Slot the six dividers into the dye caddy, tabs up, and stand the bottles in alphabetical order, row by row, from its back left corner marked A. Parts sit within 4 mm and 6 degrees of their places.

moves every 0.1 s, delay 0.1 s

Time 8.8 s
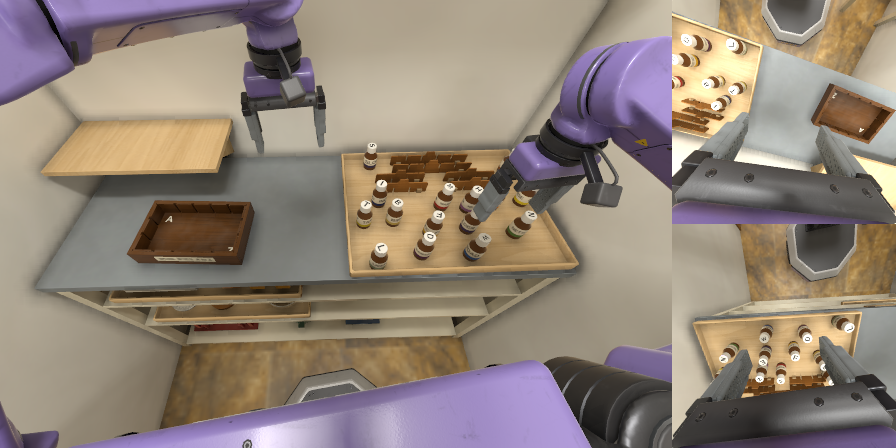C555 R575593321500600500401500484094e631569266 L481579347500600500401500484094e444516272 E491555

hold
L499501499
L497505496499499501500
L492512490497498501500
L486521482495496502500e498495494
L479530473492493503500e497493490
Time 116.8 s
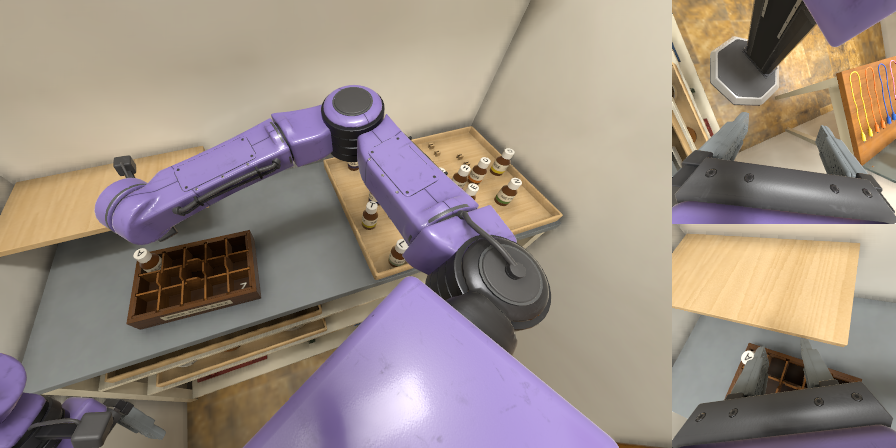C555 R410617335457576548575500567046e510564343 L433622230535586464482468407094e438504210 E456555

R567501529493508494500e560496517
R567501527493508494500e559497512
R568501526493508494500e561498508
R568501525493508494500e562502504
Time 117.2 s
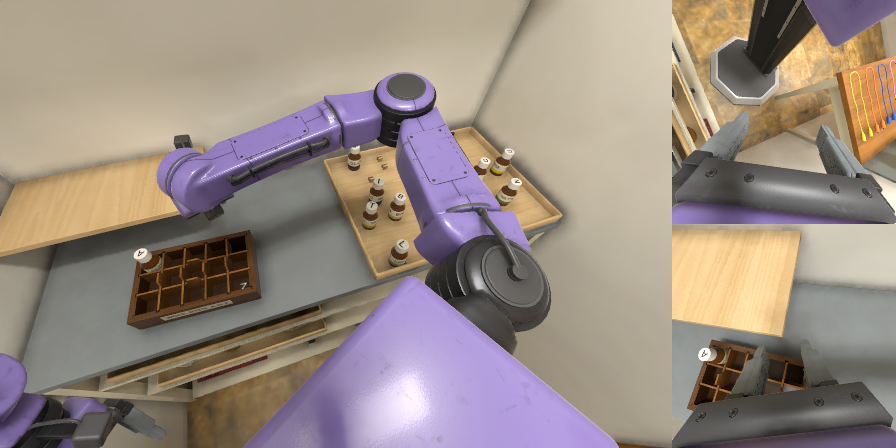C555 R430617344465581546579500561046e530563350 L433622230535586464482468407094e438504210 E456555

R569501524493507494500
R569501522493507495500
R569501520492508495500
R570501518492508495500
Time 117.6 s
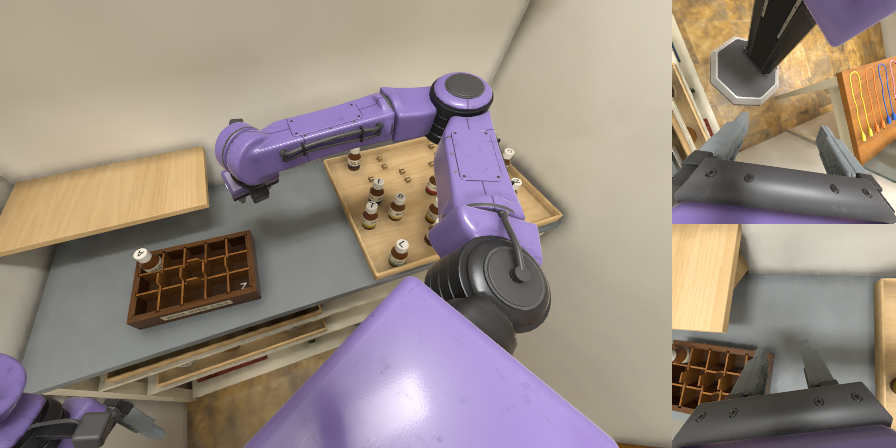C555 R456617354474587541585500553046e552564350 L433622230535586464482468407094e438504210 E456555

R570501517492508495500
R571501515492507495500
R571502514492508496500
R571502512492508496500
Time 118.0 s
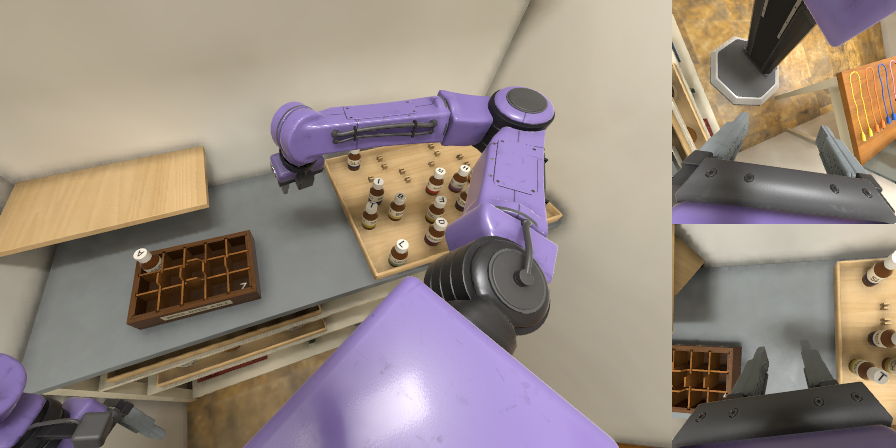C555 R480617360482592535589500545046e574567344 L433622230535586464482468407094e438504210 E456555

R571504511492508496500
R571505510492507496500
R571506508492507496500e543517457
R571508507492507496500
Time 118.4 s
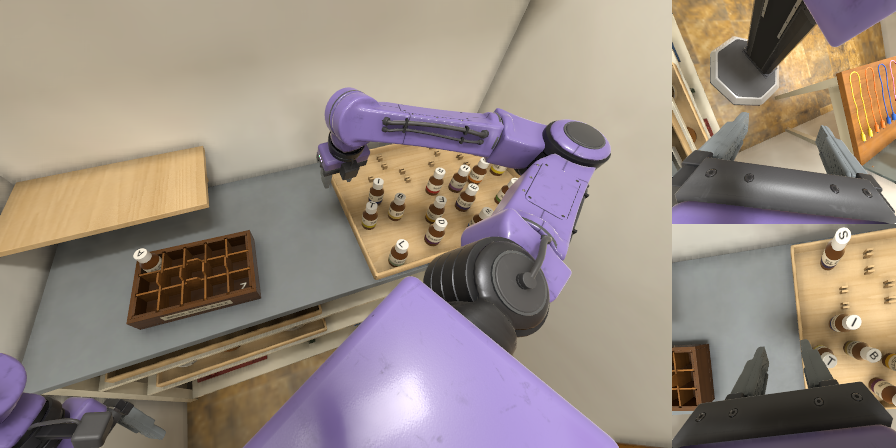C555 R501617364487595529592501538046e592574331 L433622230535586464482468407094e438504210 E456555

R572511507493507496500
R570515506494506497500
R566520505495505498500
R554525504496504498500
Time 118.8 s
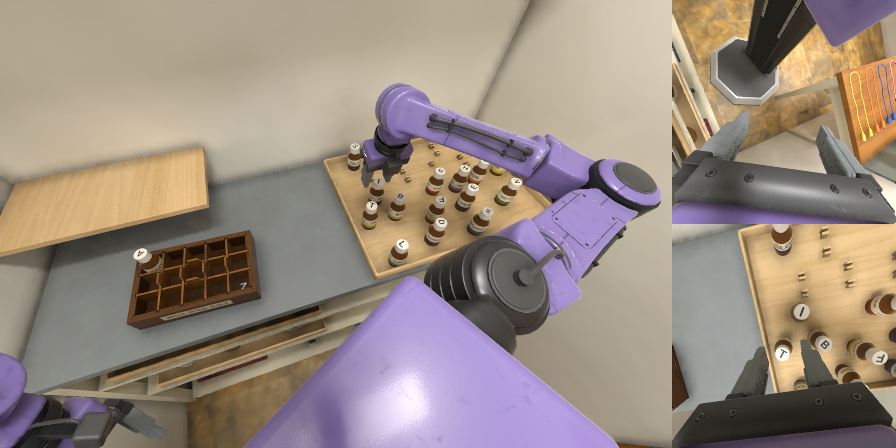C555 R528621367493598521595501530046e604579315 L433622230535586464482468407094e438504210 E456555

R538528503
R521526501
R509519501
R503511500
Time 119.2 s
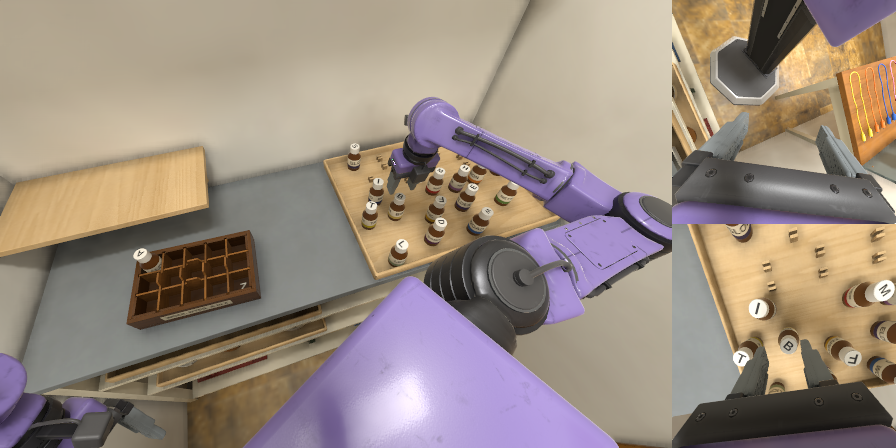C555 R542629368495598517596500527046e609583304 L433622230535586464482468407094e438504211 E456555

hold
R500502500
hold
hold
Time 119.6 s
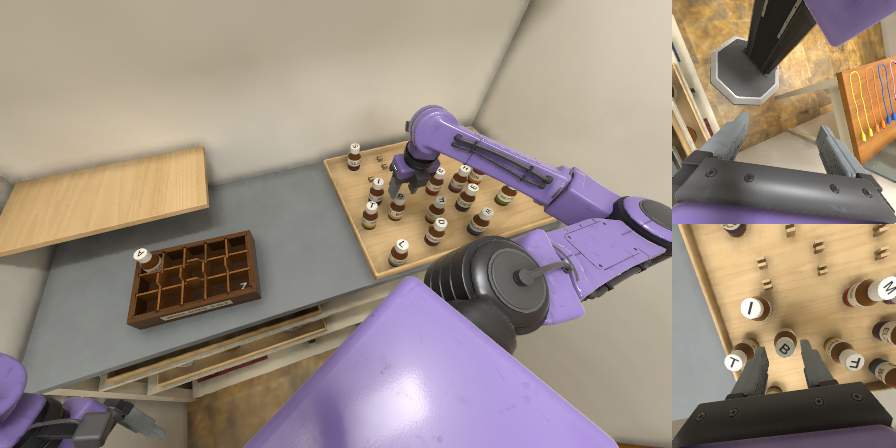C555 R544633368495598517596500527046e609584303 L433622230535586464482468407094e438504210 E456555

hold
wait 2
R500507500
R501515500499500500500
R501522500
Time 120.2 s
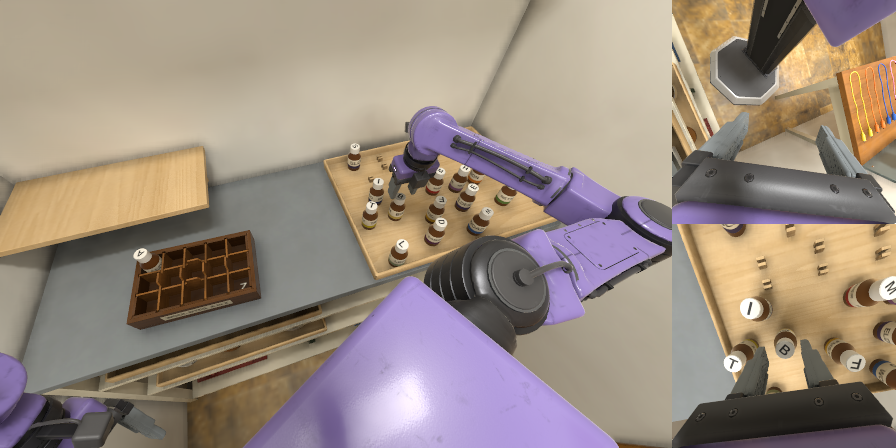C555 R544634368495598517596500527046e609584303 L433622230535586464482468407094e438504211 E456555

R500522501
R500518500
R500513500
hold
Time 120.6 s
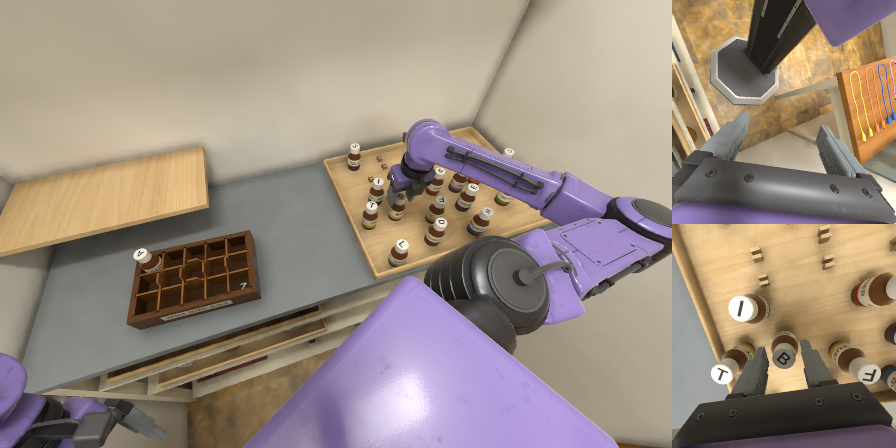C555 R544641368495599516596500527046e609584304 L433622230535586464482468407094e438504210 E456555

hold
hold
R500500500500500500460
R500500500500500500460
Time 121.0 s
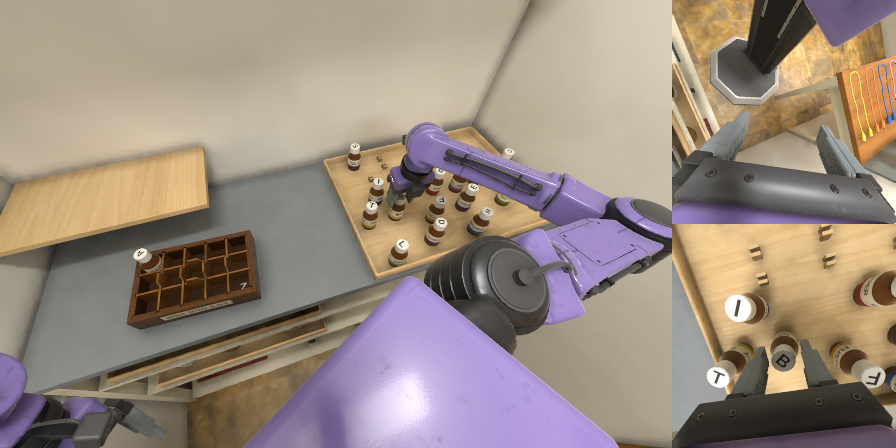C555 R544642368495599516596500527046e609584304 L433622230535586464482468407094e438504210 E456555

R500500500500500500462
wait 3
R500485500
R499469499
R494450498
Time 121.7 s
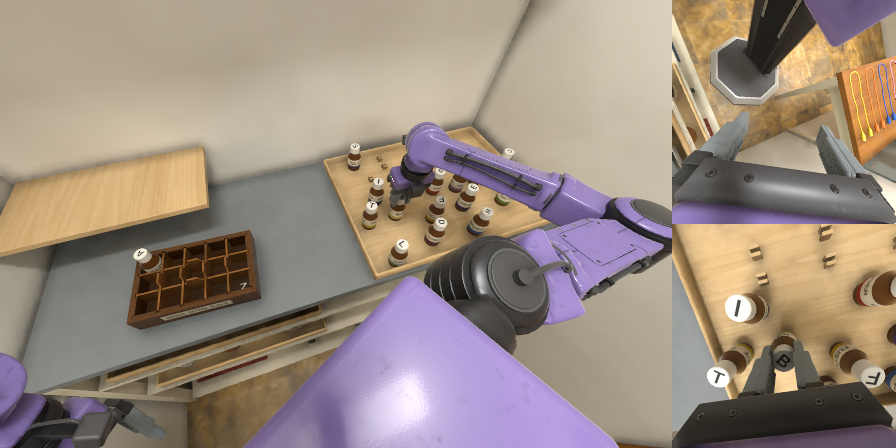C555 R544642368495599516596500527028e609584303 L433622230535586464482468407094e438504210 E456555

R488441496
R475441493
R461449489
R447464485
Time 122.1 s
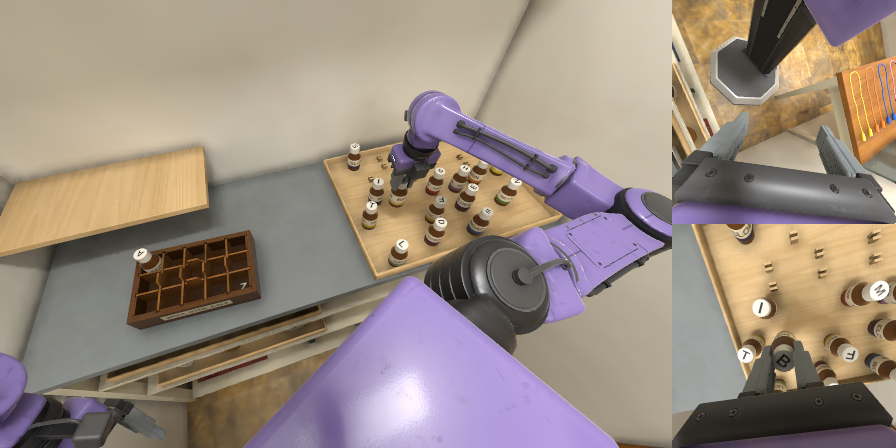C555 R541626367495598517596500527028e608581307 L433622230535586464482468407094e438504211 E456555

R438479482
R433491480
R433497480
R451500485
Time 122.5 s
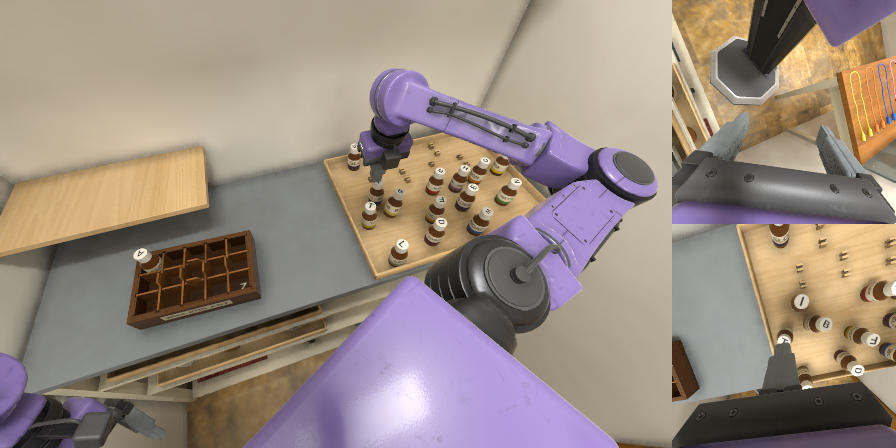C555 R524614362496599517596500527000e600575322 L433622230535586464482468407094e438504210 E456555

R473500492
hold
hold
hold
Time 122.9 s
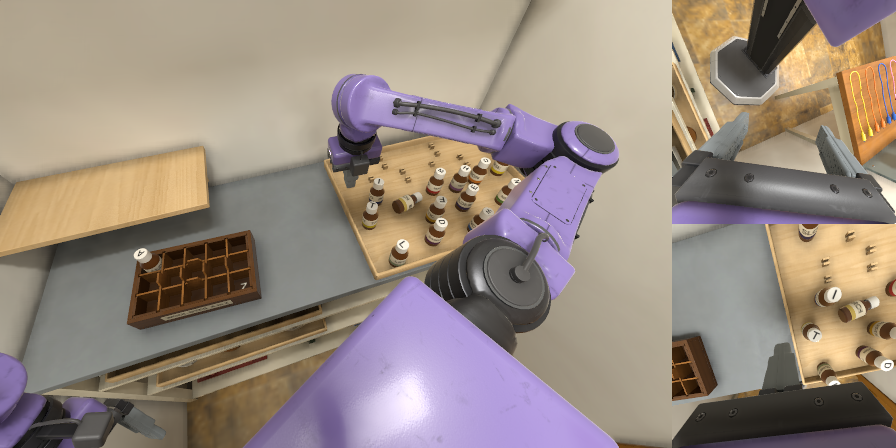C555 R508614358496599516596500527000e592572331 L433622230535586464482468407094e438504210 E456555

hold
R501499501500500500540
R509493504500503500540
R521488508499507500540
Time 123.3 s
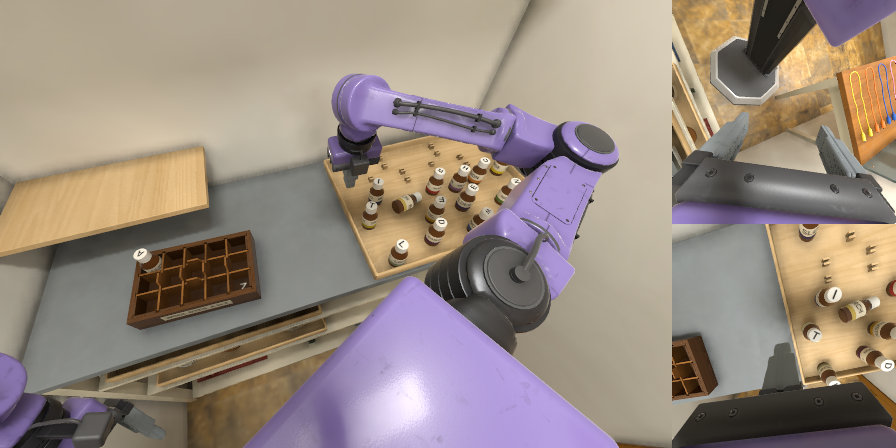C555 R508614358495599516596500527006e592573331 L433622230535586464482468407094e438504210 E456555

R537487514498518500524
R549490519496529499500
R557495522495538499500
R560500523494541500500
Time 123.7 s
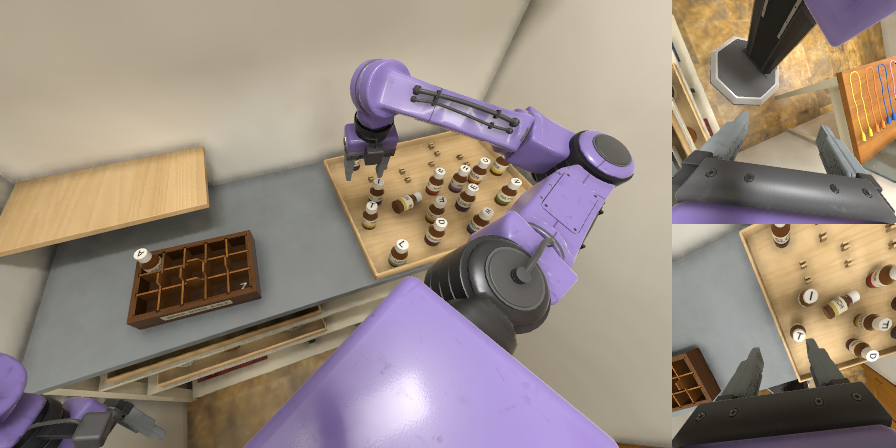C555 R516610361497599515599501514061e597574326 L433622230535586464482468407094e438504210 E456555

R559510523494543501500
R556520521494543501500
R547535518495543501500
R538546514496542502500
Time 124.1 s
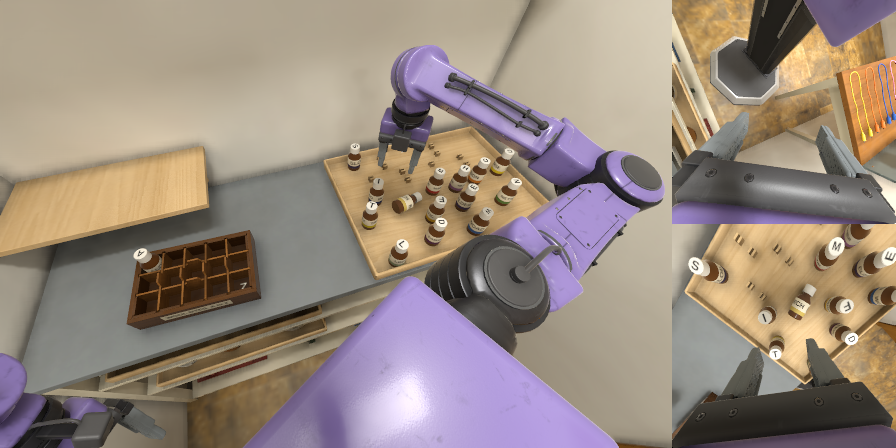C555 R539612370502600507592501460061e603576317 L433622230535586464482468407094e438504210 E456555

R526553509496539502500
R517555506497535503500
R509548503498524502500
R504539501500514501500
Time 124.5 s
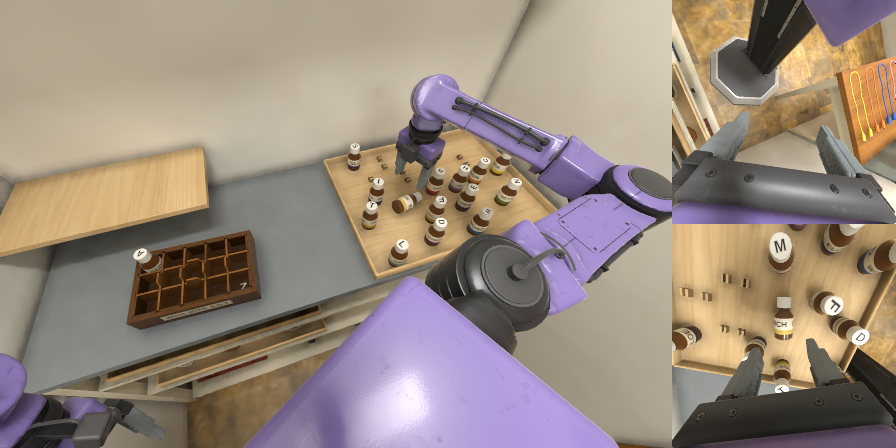C555 R549629374501600500563499423061e606577312 L433622230535586464482468407094e438504210 E456555

R501526500
R500516500501502500500
hold
hold
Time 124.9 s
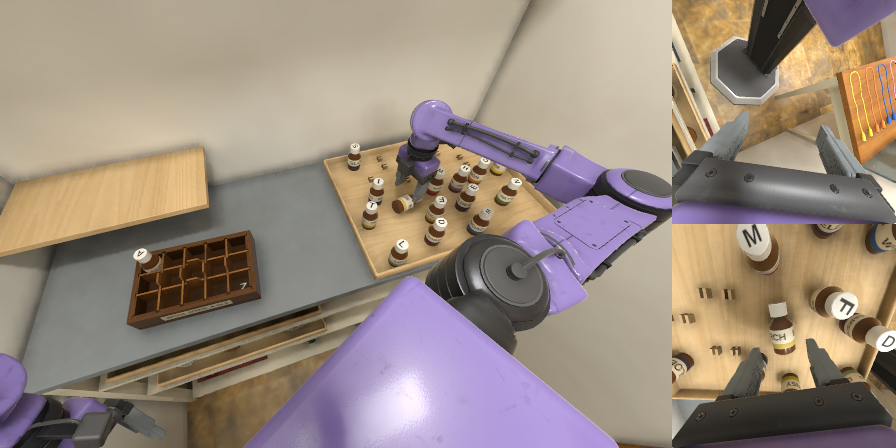C555 R550640374500600500553500415061e606578312 L433622230535586464482468407094e438504210 E456555

R500501500
hold
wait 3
R500512501500501500500
R501524501500502501500
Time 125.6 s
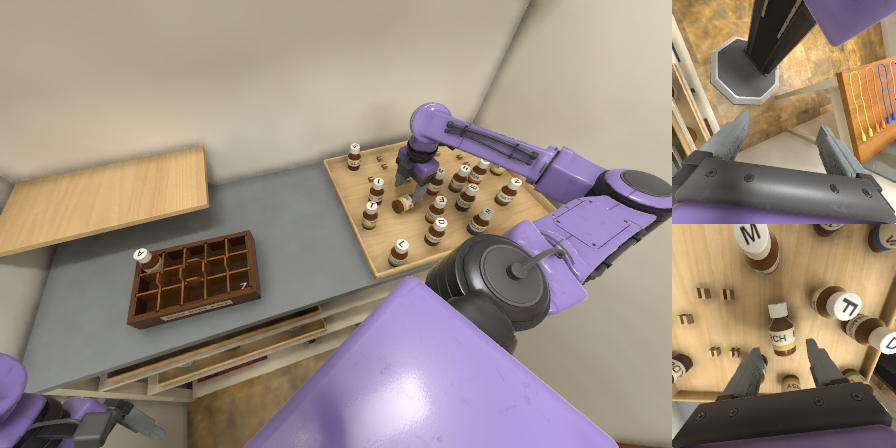C555 R550641374500600500553500415061e606578312 L433622230535586464482468407094e438504210 E456555

R501534501
R501535501500501500500
R500528500
R500519500
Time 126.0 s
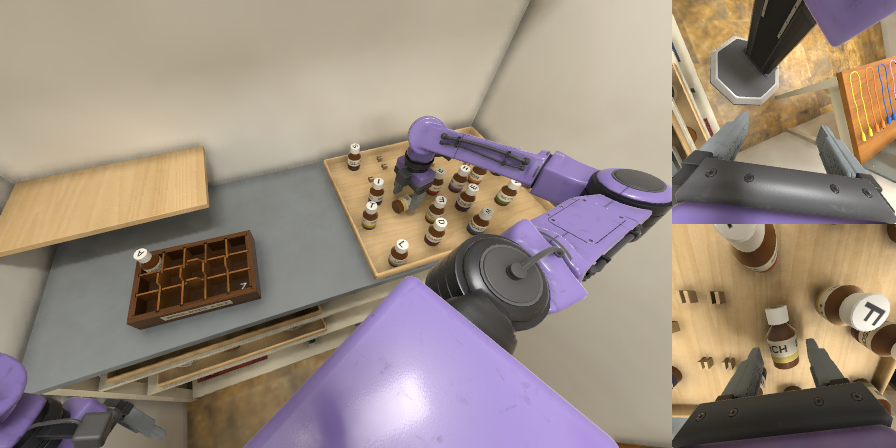C555 R550651375500600500552500414061e605579313 L433622230535586464482468407094e438504210 E456555

R500510499
hold
R500501500
R500500500500500500460
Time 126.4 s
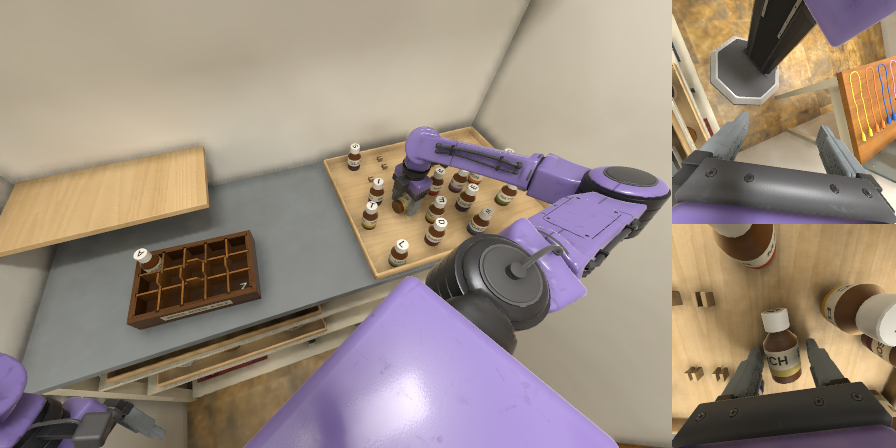C555 R551656375500600500552500414061e605579314 L433622230535586464482468407094e438504210 E456555

R500500500500500500460
R500500500500500500460
R500500500500500500490
R500500500500500500490
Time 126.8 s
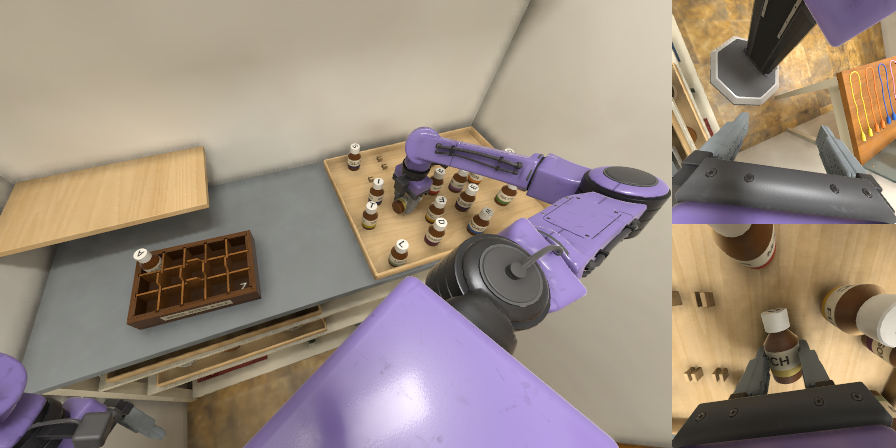C555 R551656375500600500552500414041e605579314 L433622230535586464482468407094e438504210 E456555

R500500500500500500490
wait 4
R499497500500499500500
R499494499500496500500
R499492498500490500500
R499492497500484500500
R499494497500480500500
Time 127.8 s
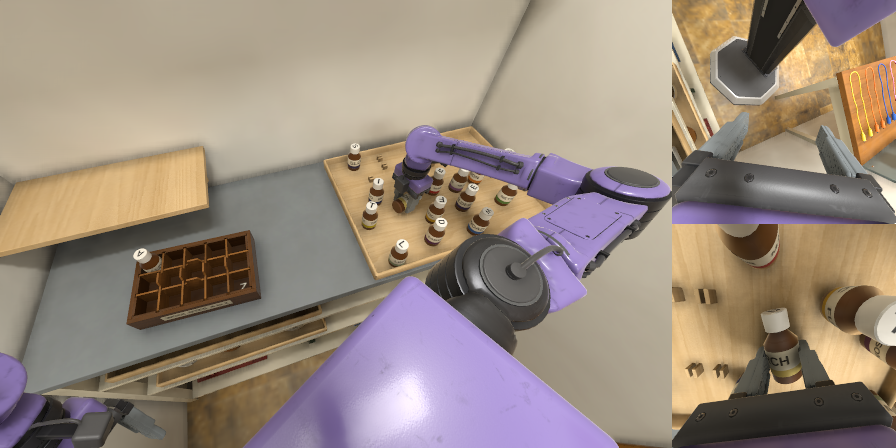C555 R550654374500600500556500417041e605579314 L433622230535586464482468407094e438504210 E456555

R499496497500479500500
R499498496500478500500
R499499496500478500500
R499499496500478500500
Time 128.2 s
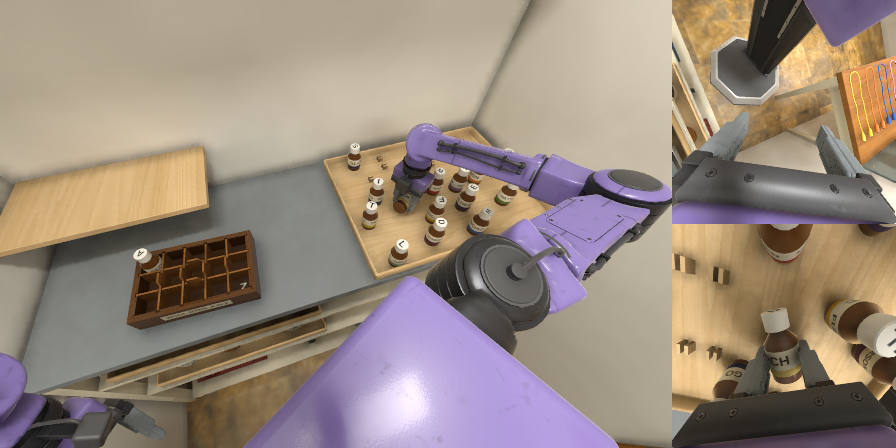C555 R550653374500600500572500430041e605579313 L433622230535586464482468407094e438504210 E456555

R499500496500478500500
R499501496500478500500
R499502496500479500500
R499503496500480500500
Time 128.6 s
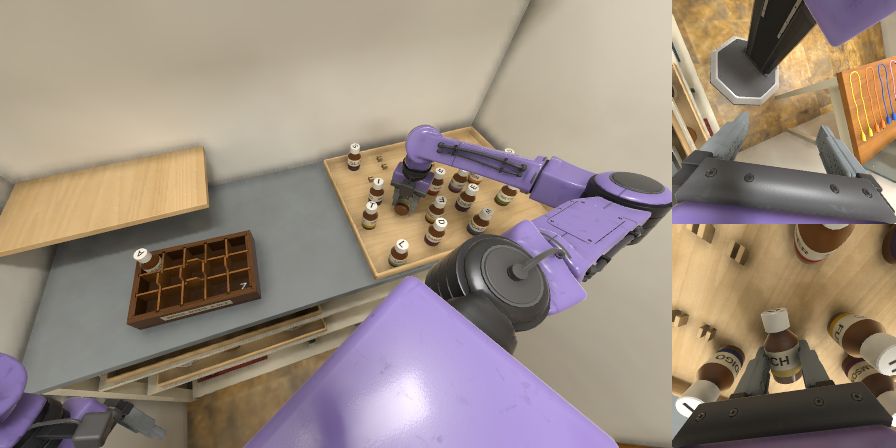C555 R550653372500600500589500455041e606580312 L433622230535586464482468407094e438504210 E456555

R499505496500482500500
R499506497500486500500
R499505498500490500500
R499504499
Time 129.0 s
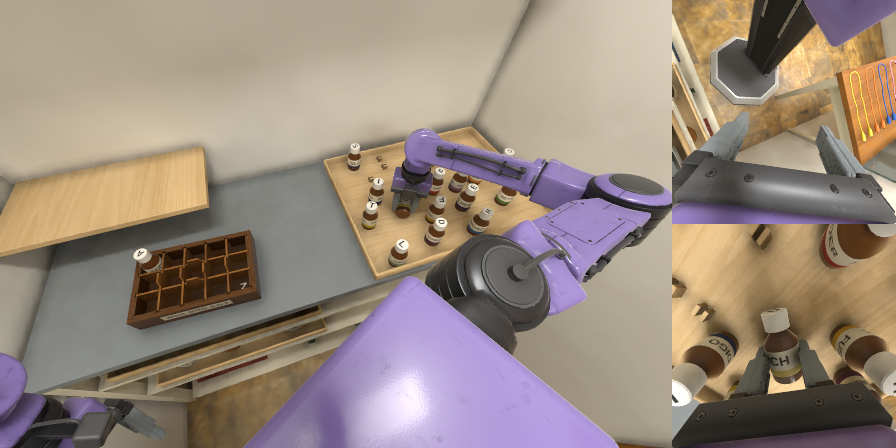C555 R549655371500600500597500476041e606580312 L433622230535586464482468407094e438504210 E456555

hold
R500501500
hold
hold
R500500500500500500515
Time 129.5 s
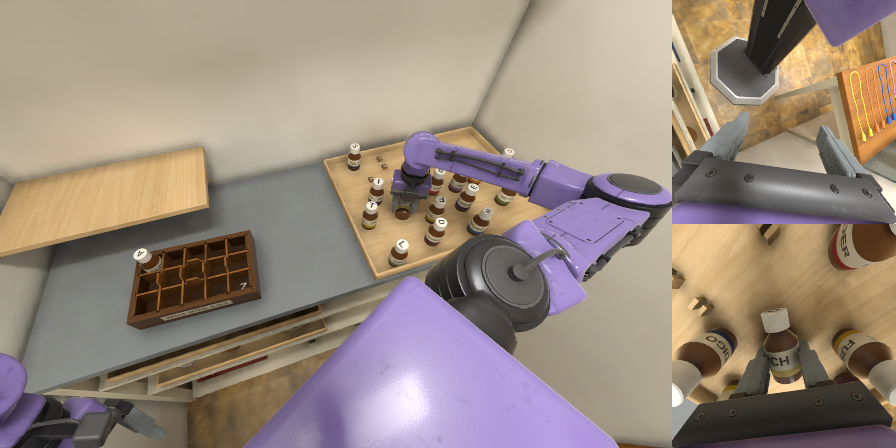C555 R549656371500600500598500480041e606580312 L433622230535586464482468407094e438504210 E456555

hold
hold
hold
R500492500
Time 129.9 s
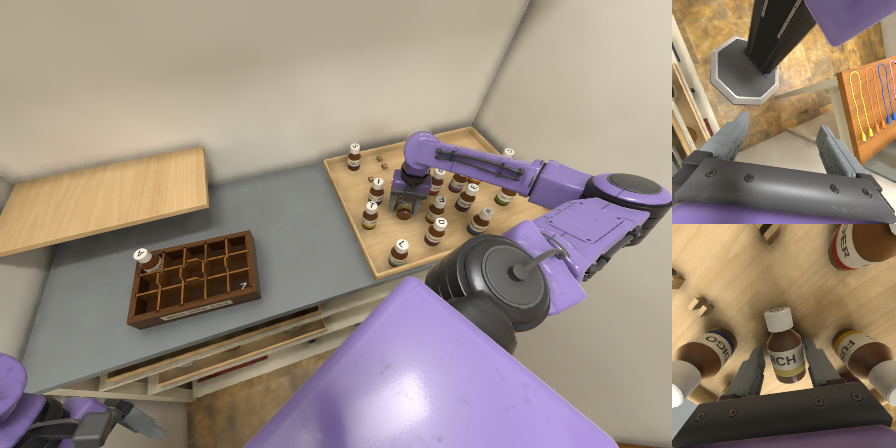C555 R549656371500600500598500480056e606580312 L433622230535586464482468407094e438504210 E456555

R500479500
R500469500496500501500
R500467499489500502500
R500470500482500504500
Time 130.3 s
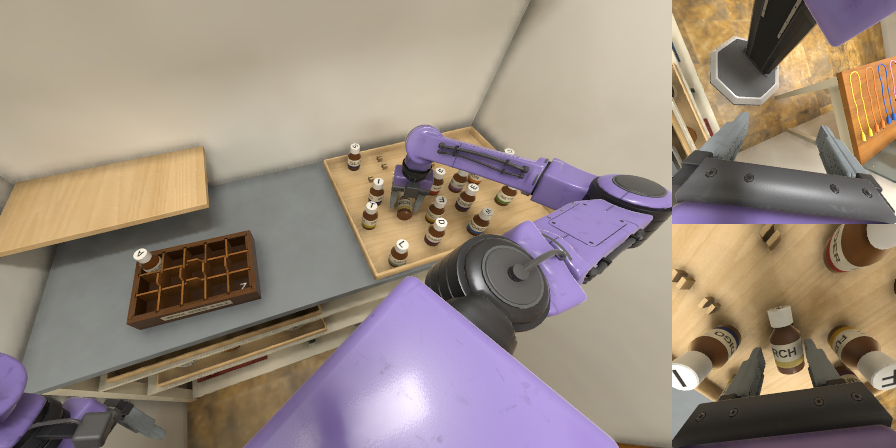C555 R549650371500600499598500480056e606580311 L433622230535586464482468407094e438504210 E456555

R499474501478500505500
R499478504477500505490
R500481507477500505500
R501484510477500504500
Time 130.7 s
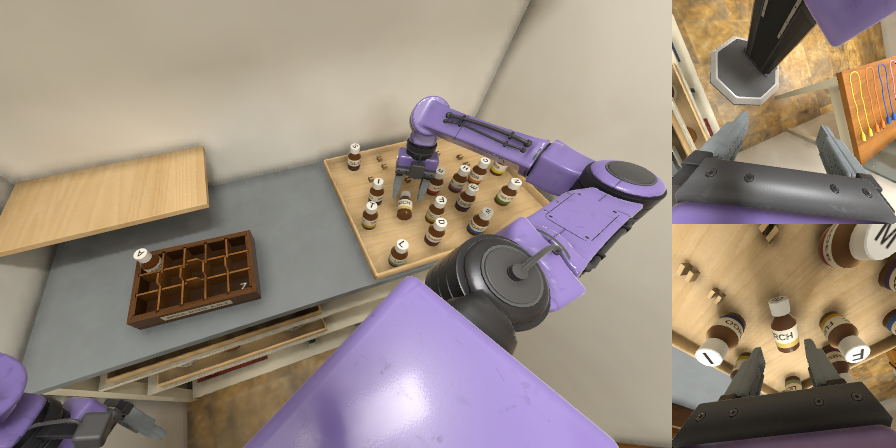C555 R549642371496598480598500480056e603578318 L433622230535586464482468407094e438504210 E456555

R502488513477500504500
R502494516477500505500
R503499517477500505500
R503506516479500504500
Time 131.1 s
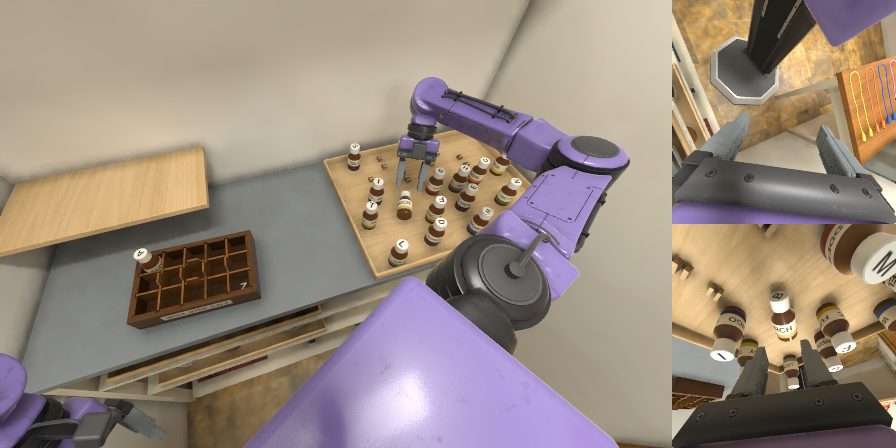C555 R550636374491588454598500480046e594575329 L433622230535587464482468407094e438504211 E456555

R502512512482500503500
R501515508487500502500
R500514504
R500509501498500501500
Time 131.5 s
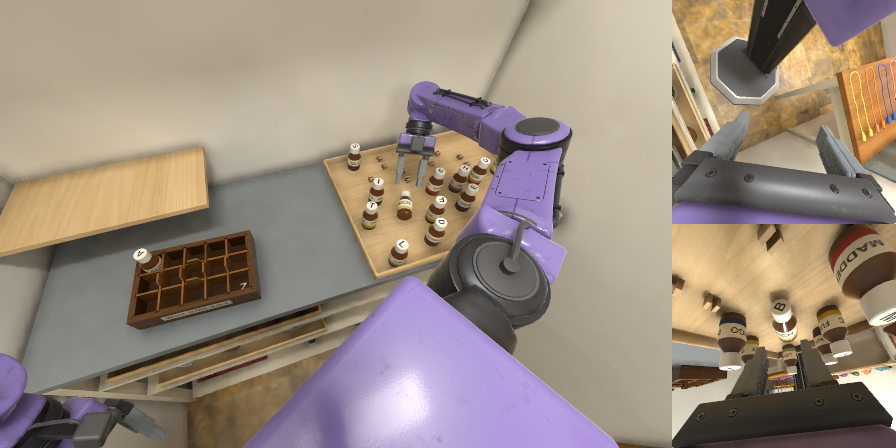C555 R551639379487573433598500480046e581575340 L433622230535586464482468407094e438504210 E456555

R500505500
hold
R500500500
hold
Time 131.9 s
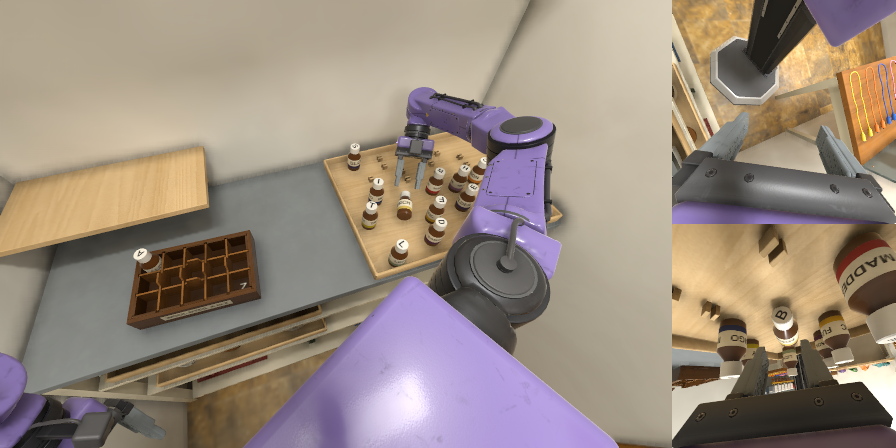C555 R551642380486571431598500480046e578576341 L433622230535586464482468407094e438504210 E456555

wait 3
R503500499
R505502498
R505511498
R503521498
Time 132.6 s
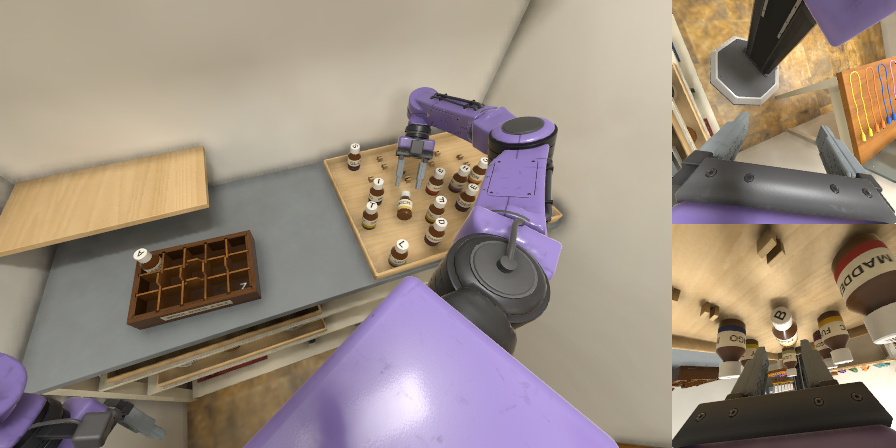C555 R551642380486571431598500480046e579576341 L433622230535586464482468407094e438504210 E456555

R502528499
R501530500
R500525500
R500518500
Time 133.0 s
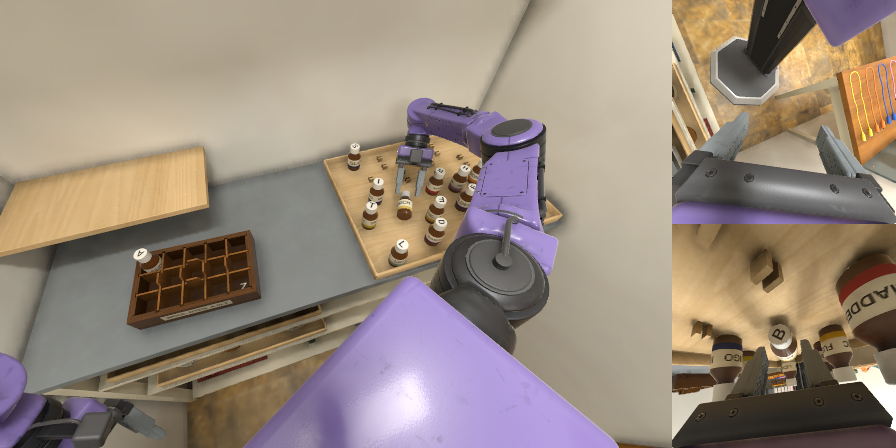C555 R552650379486570430598500480046e576578342 L433622230535586464482468407094e438504210 E456555

hold
R500504500
R500501500
R500500500500500500460
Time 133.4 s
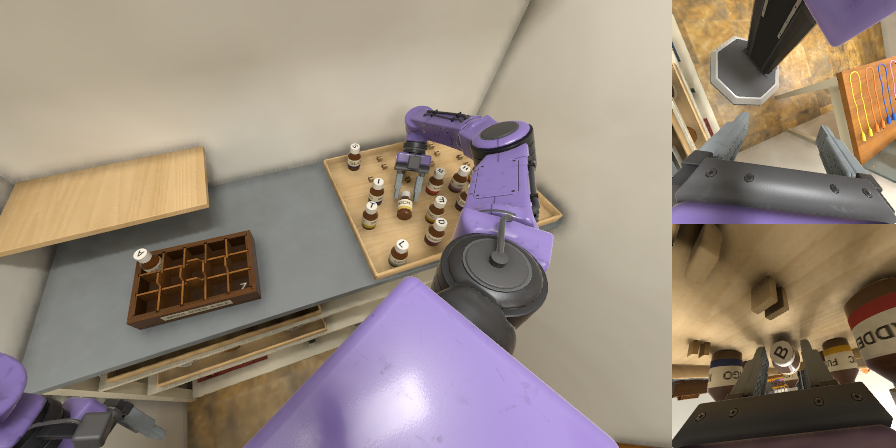C555 R552655379486571431598500480046e574580343 L433622230535586464482468407094e438504210 E456555

R500500500500500500460
R500500500500500500472
hold
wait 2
R500486500
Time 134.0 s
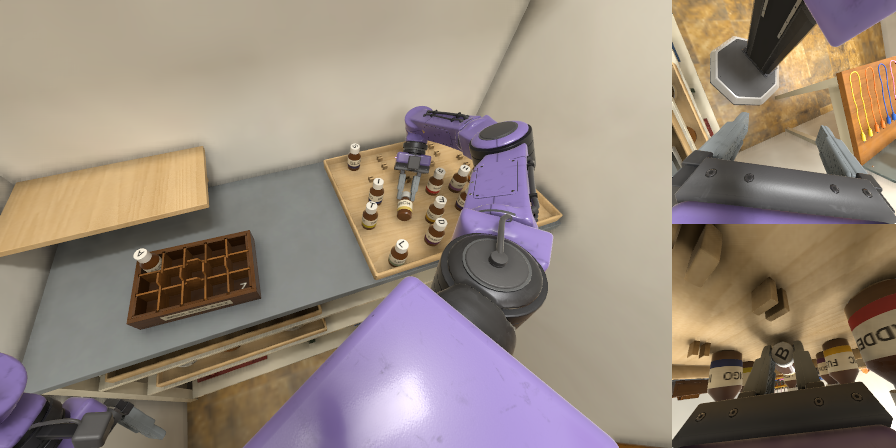C555 R552655379486571431598500480028e574580343 L433622230535586464482468407094e438504210 E456555

R499471499
R495454498502499500500
R488445495503499499500
R477444491507498498500
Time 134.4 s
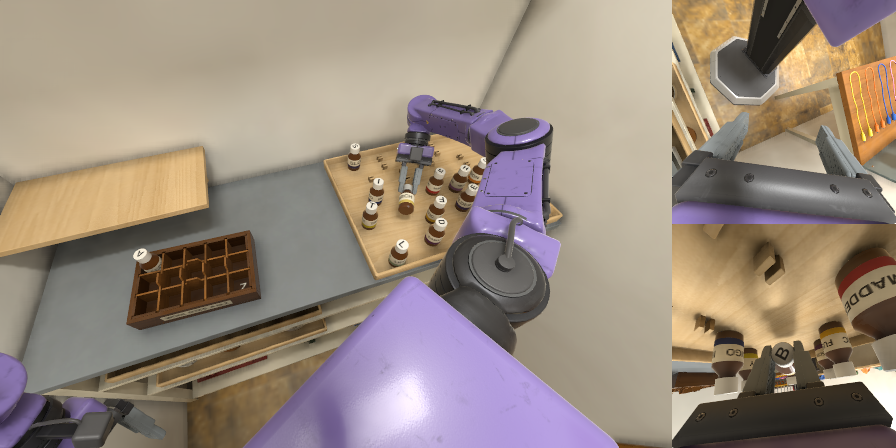C555 R551645379486572432598500481028e578577341 L433622230535586464482468407094e438504210 E456555

R467448488510497498500
R457457485513495498500
R450464483516494498500
R445472481517494498500
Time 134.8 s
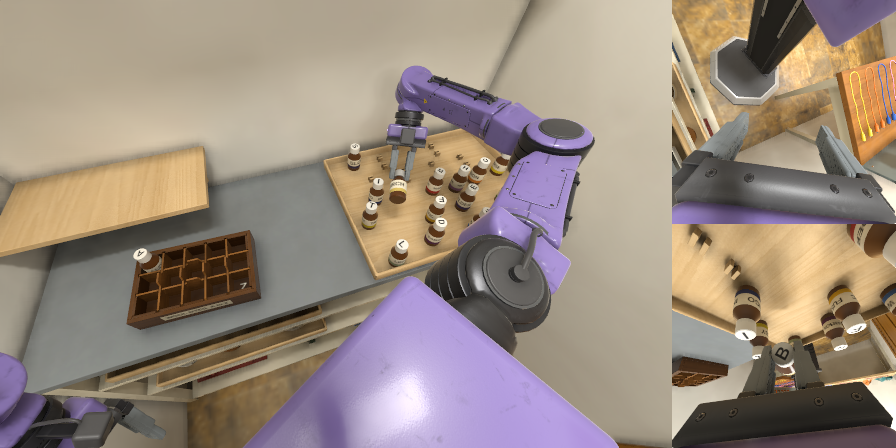C555 R540628375491581442599500485028e586574336 L433622230535586464482468407094e438504210 E456555

R443477480518494498500
R441483479519495498500
R440487479519494499500
R439491479520494499500
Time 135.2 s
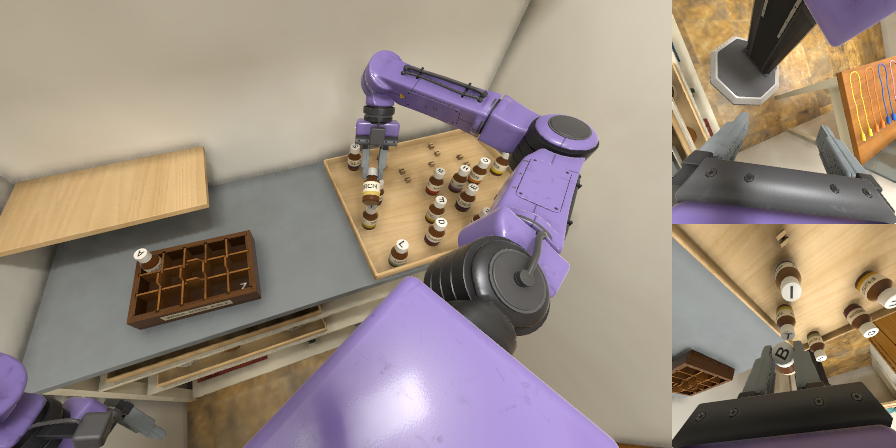C555 R523621369497591458600499491028e587572336 L433622230535586464482468407094e438504210 E456555

R438493479519494500500e477494517
R438495479520494500500e471494518
R437498478519494500500e466492519
R437499478520494501500e461489519
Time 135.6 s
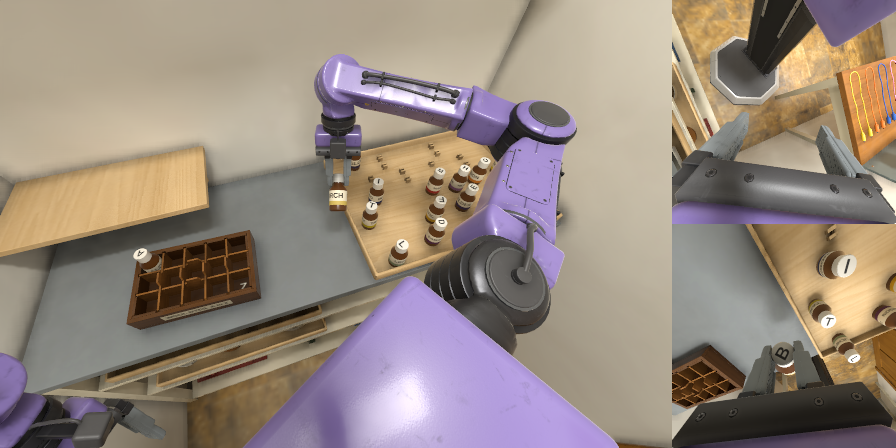C555 R502618362500598480600499498028e579570341 L433622230535586464482468407094e438504210 E456555

R437500478520494501500e454490519
R437500478520494502500e449489517
R437500478519494502500e444489515
R436499479519493502500
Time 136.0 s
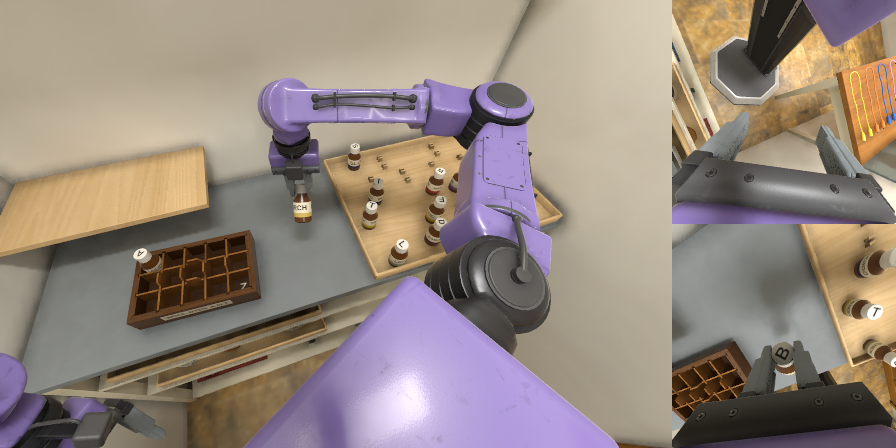C555 R481618355501600504600499505028e564566347 L433622230535586464482468407094e438504210 E456555

R436499479520493502500
R436500478520494503500
R436500478520494503500e431491496
R436500478520494504500e432494491
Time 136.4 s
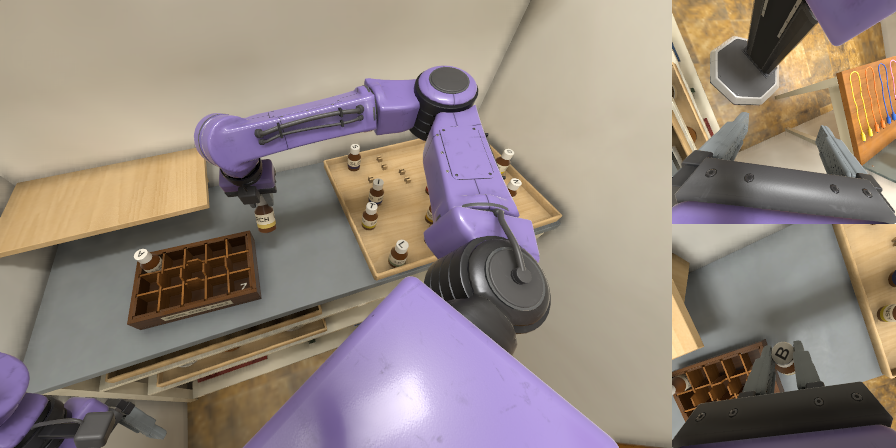C555 R459619348498596527599499512028e542562350 L433622230535586464482468407094e438504211 E456555

R436500478520493504500e431496485
R436500478520493504500e431497479
R435500478520493504500e434498474
R435502478519494505500e436503469
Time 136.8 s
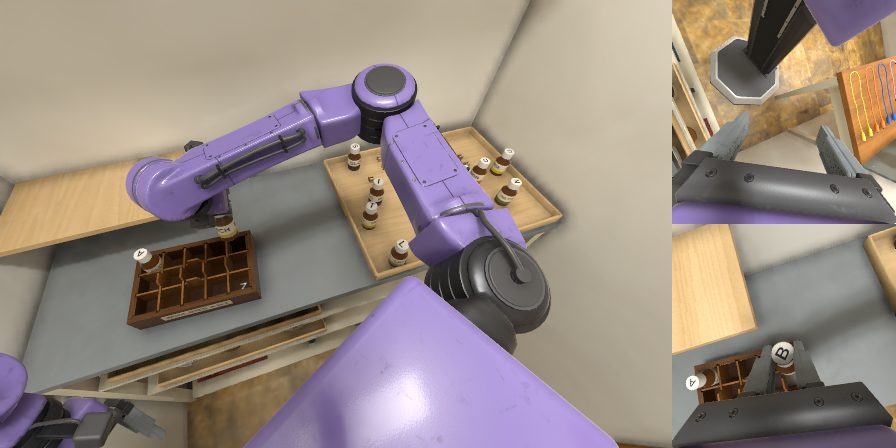C555 R434618339490585551598499520028e518559346 L433622230535586464482468407094e438504210 E456555

R436503478517495505500e441507466
R438504478514496504500e445512463
R442506479510496503500e451514462
R453510483506497502500e462514467
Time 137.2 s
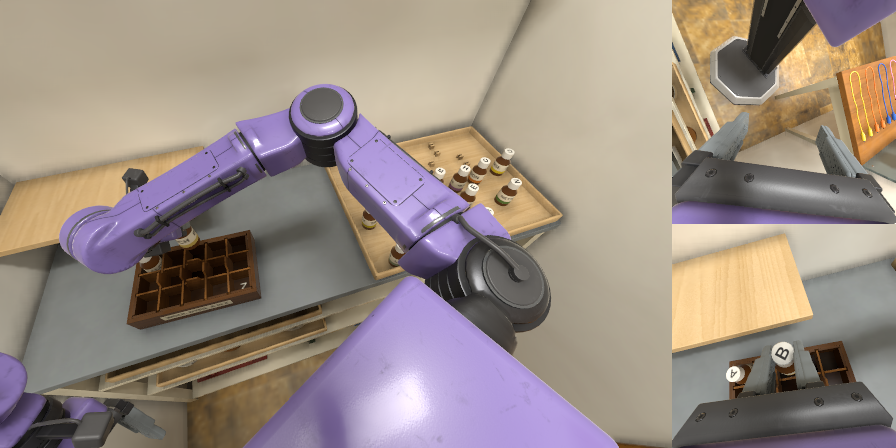C555 R412619332484574566597499525028e497561335 L433622230535586464482468407094e438504210 E456555

R467513488e474516476
R482513494e485513486
R493511498
R498507500
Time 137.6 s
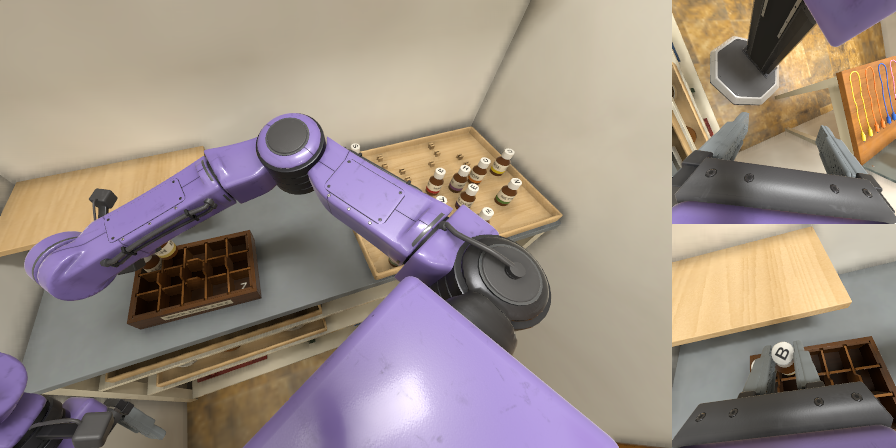C555 R402623328481571568596500527028e487566325 L433622230535586464482468407094e438504211 E456555

hold
hold
hold
hold
hold
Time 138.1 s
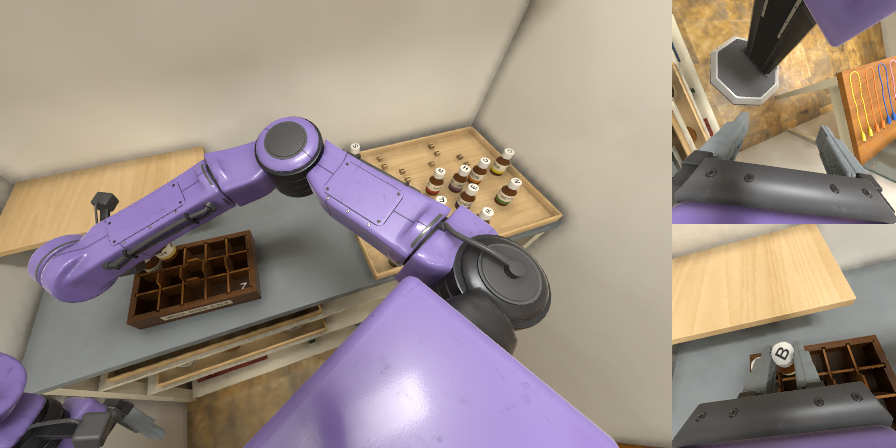C555 R401624328481571568596500527028e486567325 L433622230535586464482468407094e438504210 E456555

hold
R501503500
R501508500501501500500
R501513500
R500516500
R500519500
